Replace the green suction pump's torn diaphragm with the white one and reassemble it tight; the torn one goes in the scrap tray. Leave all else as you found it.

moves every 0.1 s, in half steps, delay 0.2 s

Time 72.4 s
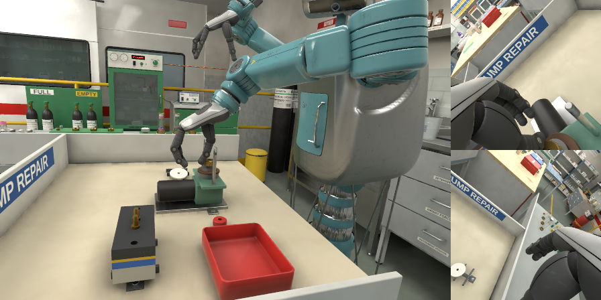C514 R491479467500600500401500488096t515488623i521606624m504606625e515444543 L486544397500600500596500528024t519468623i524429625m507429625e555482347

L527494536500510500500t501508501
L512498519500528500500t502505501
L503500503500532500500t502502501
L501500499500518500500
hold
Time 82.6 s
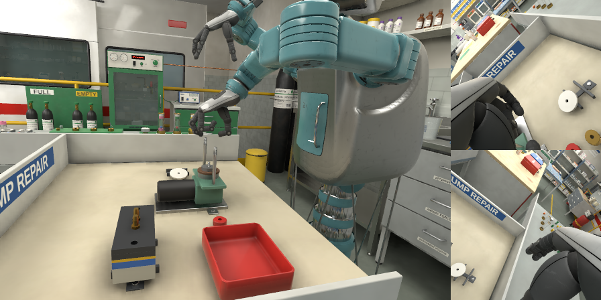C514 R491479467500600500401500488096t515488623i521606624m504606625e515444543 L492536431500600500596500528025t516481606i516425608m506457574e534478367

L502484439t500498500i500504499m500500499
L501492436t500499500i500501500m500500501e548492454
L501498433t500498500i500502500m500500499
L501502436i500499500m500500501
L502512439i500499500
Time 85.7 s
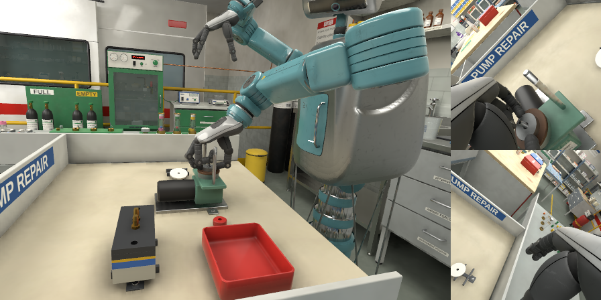C514 R491479467500600500401500488096t515488623i521606624m504606625e515444543 L494551402500600500596500528016t517475606i517431607m506456569e555486348

L500494500
L500478500m500500497
L500460500
L500446500
L500438500m500499498
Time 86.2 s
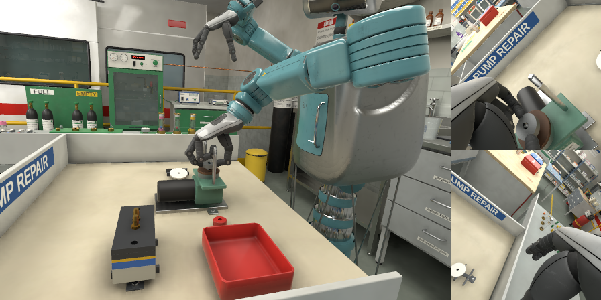C514 R491479467500600500401500488096t515488623i521606624m504606625e515444543 L494548402500600500596500528016t517475606i517431607m506456565e555485347

L500434500
L499436501e501466501
L500436506e500464500
L507444520
L521470551
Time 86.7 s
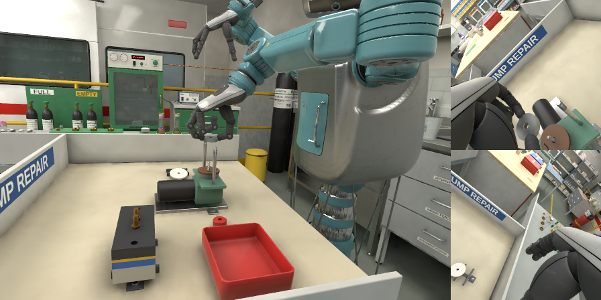C514 R491479467500600500401500488096t515488623i521606624m504606625e515444543 L494530403500600500596500528017t517475606i517432607m506455563e556476347

L532488581
L538498595
L540508596e429492568
L537528590e432502571
L532550578e439520572
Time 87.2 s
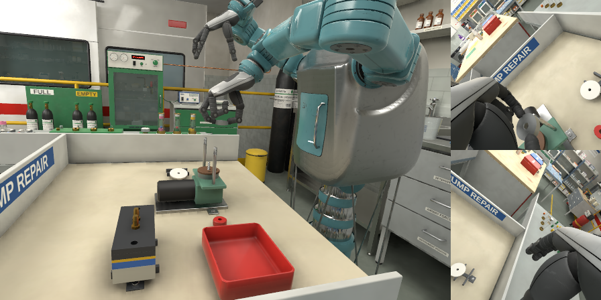C514 R491479467500600500401500488096t515488623i521606624m504606625e515445543 L500526420500600500596501528017t517475606i517432607m506455562e546474354

L524574560501500499500e453542560
L517590543e467556548
L514596535e476562541
L514598532e482564540
L514598532e486564542
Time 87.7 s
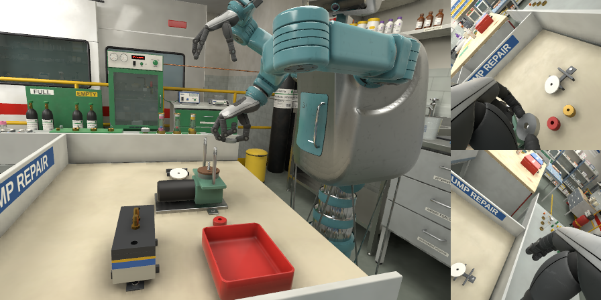C514 R491479467500600500401500488096t515488623i521606624m504606625e515445543 L507543437500600500596500528017t517475606i517432607m506455562e531481371

L511592529e492560539
L508576521e497550530
L506560511e501540520
L503544506e502528510
L500528500
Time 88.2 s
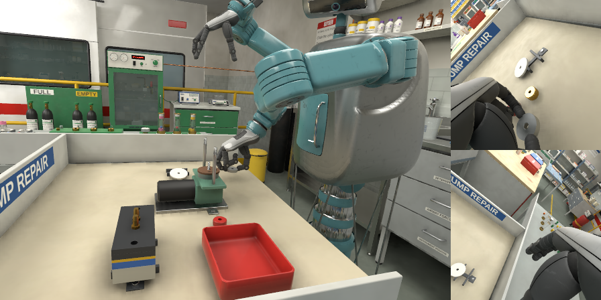C514 R491479467500600500401500488096t515488623i521606624m504606625e515444543 L510567445500600500596500528017t517475606i517432607m506455562e528497381

L500512500
hold
L500500500
hold
Lt500496499i501505499
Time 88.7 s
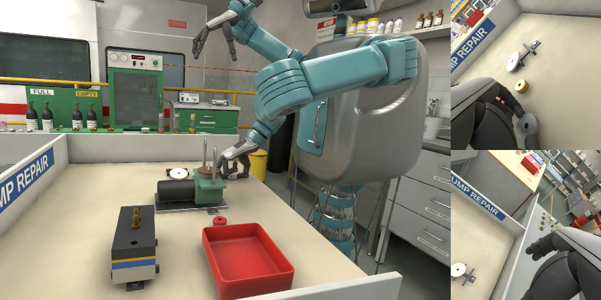C514 R491479467500600500401500488096t515488623i521606624m504606625e515445543 L510572445500600500596500528017t517475606i517432607m506455562e528501383

L500498500t500499500i500501500
Lt500501500i500499500
Lt500502500i500498500
Lt500503500i500498500
Lt500503500i500498500
Lt499503500i499497500m500500501
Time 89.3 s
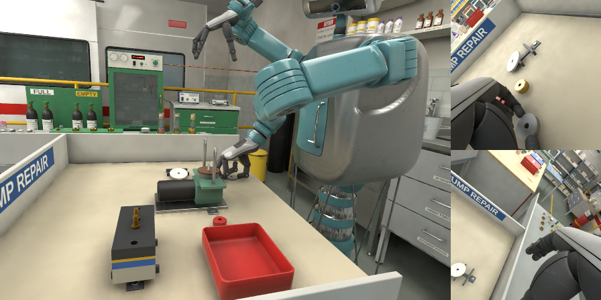C514 R491479467500600500401500488096t515488623i521606624m504606625e515445543 L510572445500600500596500528019t517477607i517430608m506455562e528501383

Lm500501505
Lm500501506
Lm500500507
Lm500500506
Lm500500505
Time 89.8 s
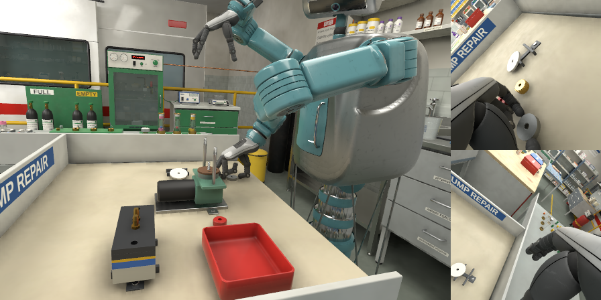C514 R491479467500600500401500488096t515488623i521606624m504606625e515445543 L510572445500600500596500528023t517480607i516426608m506457568e528501383

L500494500
L500482500m500500502
L500466500
L500454500
L500450500e496468496
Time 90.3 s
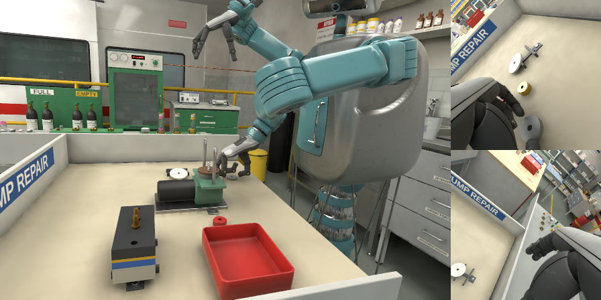C514 R491479467500600500401500488096t515488623i521606624m504606625e515445543 L510569445500600500596500528023t516480607i516426608m506457574e528500382

L500460500
L500474500
L500488500
hold
hold
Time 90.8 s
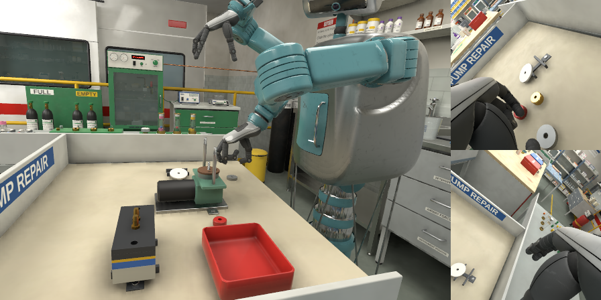C514 R491479467500600500401500488096t515488623i521606624m504606625e515444543 L510559445500600500596500528024t516480607i516426608m506456574e527494381

hold
Lt500501503i499497504
Lt501508511i498489512
Lt501518517i498478516
Lt499527513i500476511
Lt499523506i501482503
Lt499514500i502491499
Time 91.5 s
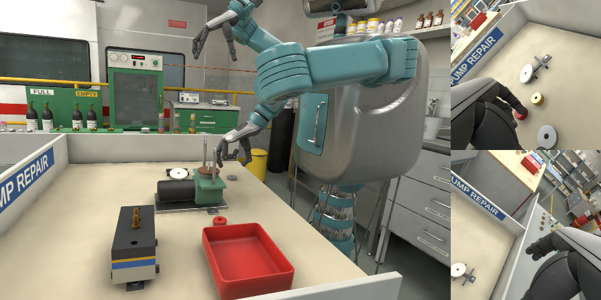C514 R491479467500600500401500488096t515488623i521606624m504606625e515444543 L510559445500600500596500528045t518492621i514408623m506456574e527494381

Lt499506499i501496499
hold
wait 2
L498484493t500499500i500504501
L494464486t500494501i500513502
L489442476t500489501i500517502
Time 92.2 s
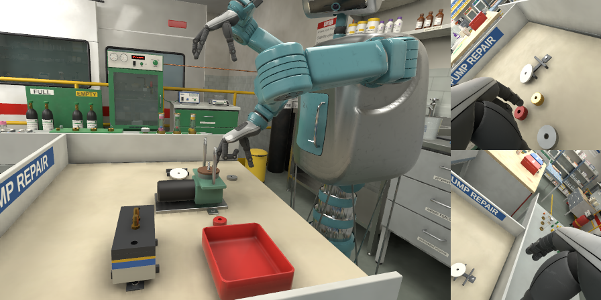C514 R491479467500600500401500488096t515488623i521606624m504606625e515444543 L510559445500600500596500528071t515512623i516394623m506456574e527494381

L487426469t500485501i500508501e513448463
L486412465i500505500e517436458
R500500500 L484406461t500498500i500503500e525436455
L479410449t500495501i500510500m500500498e537442447
L475422436t500498500i500501500m500500501
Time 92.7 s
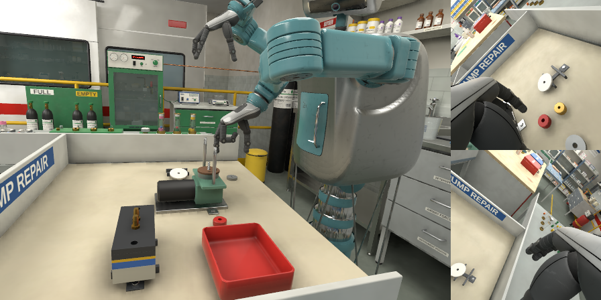C514 R491479467500600500401500488096t515488623i521606624m504606625e515445543 L507543439500600500596500528049t516497625i516409626m506456574e530483373

L467450421t500492500i500503500m500500499
L462476408t500500499i500496500m500500501
L460494401
L460502404
L470522426e549514461
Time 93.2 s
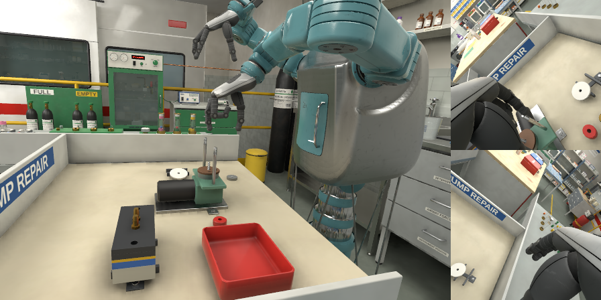C514 R491479467500600500401500488096t515488623i521606624m504606625e515445543 L499526417501600500596499528042t516493624i516414626m506456574e548474352

L479540451e530516479
L489556476e512522490
L497562492e500526500
L501568499e496528502
L501564501
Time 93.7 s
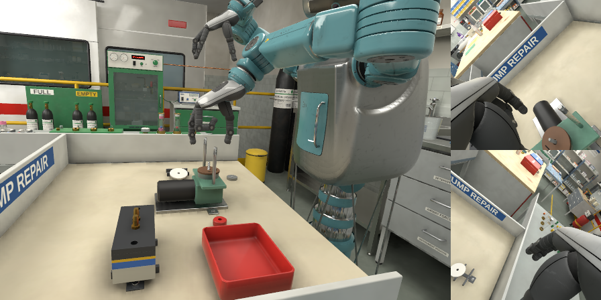C514 R491479467500600500401500488096t515488623i521606624m504606625e515444543 L493533403500600500596499528045t515495624i516412626m506456574e556478347

L501554501
L499538501
L500520500
hold
L500500500
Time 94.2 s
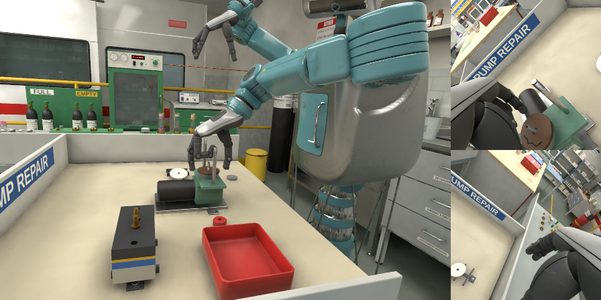C514 R491479467500600500401500488096t515488623i521606624m504606625e515445543 L493548403500600500596500528045t515495624i516412626m506456574e555485348

hold
Lt500496501i500502500
Lt500494501i500504500
Lt500495500
Li500504500
Lt500498500i500504500
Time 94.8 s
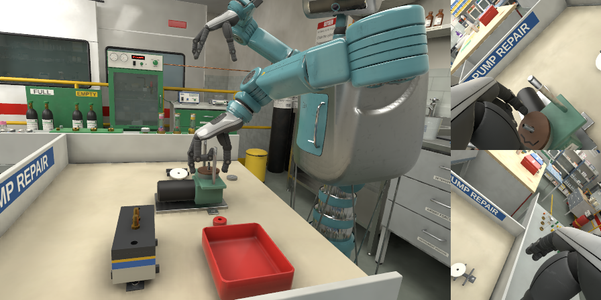C514 R491479467500600500401500488096t515488623i521606624m504606625e515445543 L494549403500600500596500528040t516491625i516415626m506456574e555485348

Lt499497500i499504500
Lt500497500i500504500
Lt500497500i500505500
Lt500496500i500505500
Lt500498500i500503500
Lt500494499i500506499m500500497
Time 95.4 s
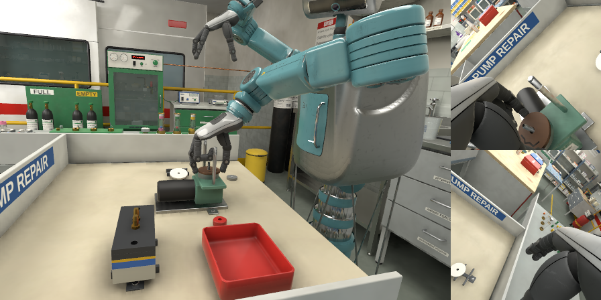C514 R491479467500600500401500488096t515488623i521606624m504606625e515445543 L493549403500600500596500528033t515487625i515421626m506456574e555485348

Lt501493499i501507499
Lt501491499i501509499m500500497
Lm500500497
L500496500m500500497
L500482500m500500497
L501462501m500500497
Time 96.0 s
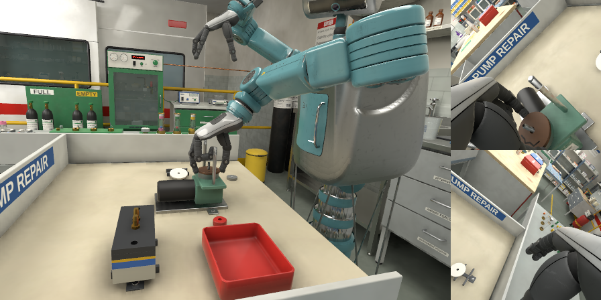C514 R491479467500600500401500488096t515488623i521606624m504606625e515445543 L493549403500600500596500528032t515485624i515421625m506456570e555485348

L501446501
L500436500m500500497
L500430500
L500432494500496500500t500492499m500500497e507468495
L509454470500486500500e519474491
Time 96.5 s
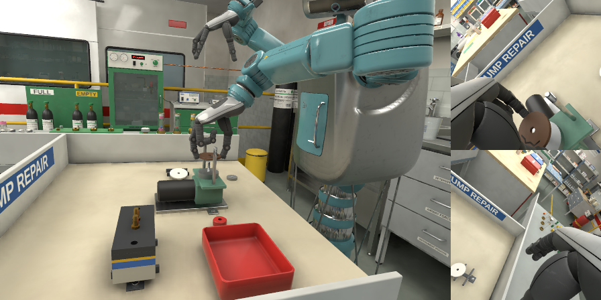C514 R491479467500600500401500488096t515488623i521606624m504606625e515445543 L494538403500600500596500528031t515485624i515421626m506456566e556481347

L516476444500474500500
L521490427500466500500m500499499
L523498421499462499500
L522506420499462499500
L522512420500462500500
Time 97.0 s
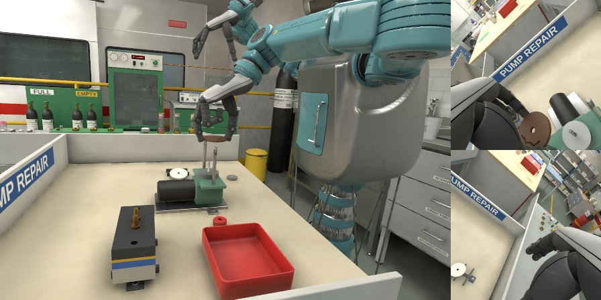C514 R491479467500600500401500488096t515488623i521606624m504606625e515444543 L497528393500600501590500543031t515485624i515421626m506456563e562476343

L523524418499462501500
L525534420497462500500
L523546421499462499500
L522554420500462500500
L523558418500462500500
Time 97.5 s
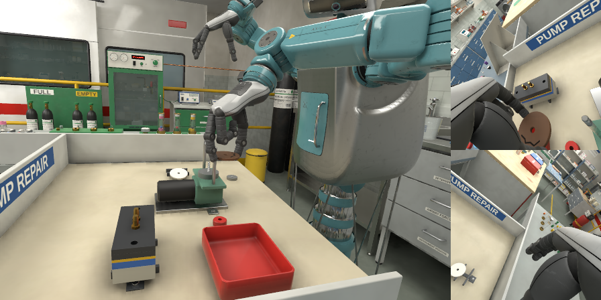C514 R491479467500600500401500488096t515488623i521606624m504606625e515444543 L504534369500600500567500574032t515485624i515421626m506455563e576480338

L523556418500462500500
L521554427500466500500e521504495
L518550435497470500500
L512542457499480501500
L507536477500490500500
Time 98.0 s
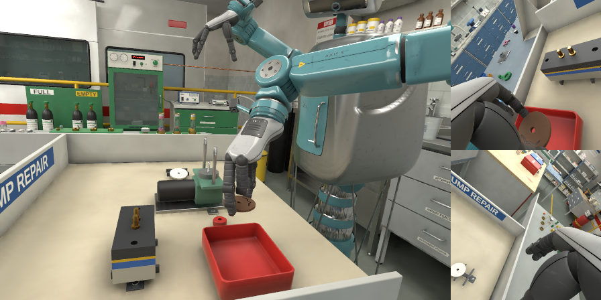C514 R491479467500600500401500488096t515488623i521606624m504606625e515444543 L510547350500600501541499591032t515485624i515421626m506455563e582483337

L502520491500496500500
L500508500
hold
hold
L497512500
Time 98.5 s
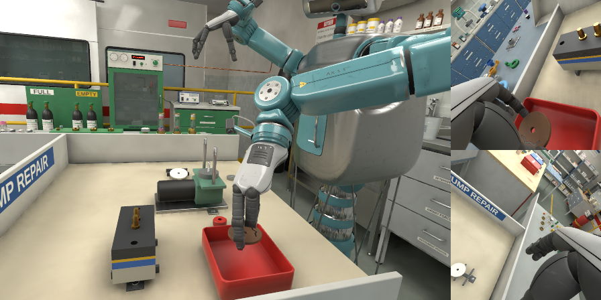C514 R491479467500600500401500488096t515488623i521606624m504606625e515444543 L512555344500600500531500595032t515485624i515421626m506455563e583484337

L496526499
L497538500
L499540501
L500536500
L500528500
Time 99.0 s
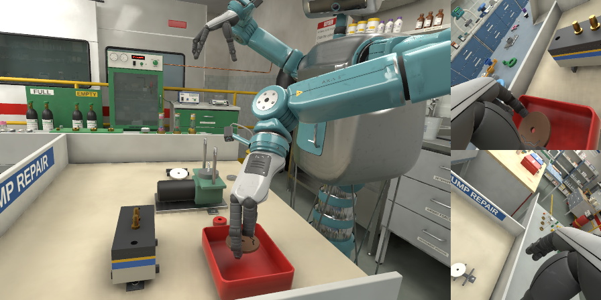C514 R491479467500600500401500488096t515488623i521606624m504606625e515444543 L511560344500600500532500595032t515485624i515421626m506455563e581486337

L500516500
L500506500
hold
hold
Lt500494499i501507499
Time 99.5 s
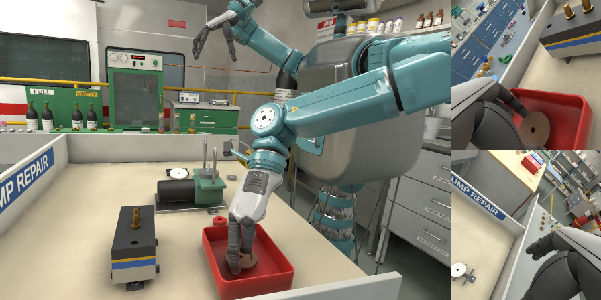C514 R491479467500600500401500488096t515488623i521606624m504606625e515444543 L511566344500600500532500595032t515485624i515421626m506455563e579488338

L500498500t500498500i500502500
Lt500501500i500499500
Lt500501500i500498500
Lt500502500i500498500
Lt500502500i500498500
Lt500505500i500495500m500500502
